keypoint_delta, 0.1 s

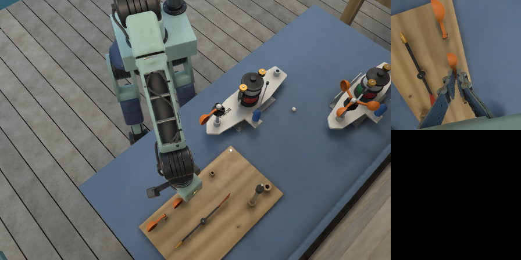R -24 941 285, 5 100 5, -68 0 73, 7. Base. Camera 1004, 0 88 47, 100 0 0

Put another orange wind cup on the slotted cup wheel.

R500487500496500505504500495 B500500500
